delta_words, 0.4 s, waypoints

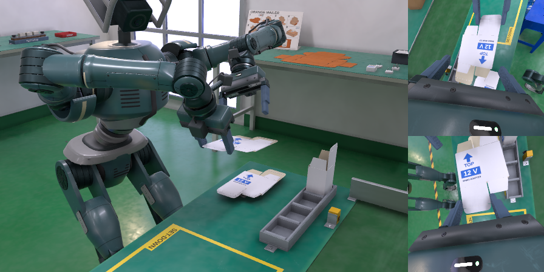R 30 375 904, 27 86 44, 86 0 -51, 61. L 103 345 1033, -2 70 -72, -82 40 41, 110. Base. Camera 589, 0 36 93, 100 -1 0

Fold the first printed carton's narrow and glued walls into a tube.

R left 3 up 21 near 15 tipnear 1 ccw 1 tipleft 1 close 3 L left 5 up 9 near 19 tipnear 5 B500500500
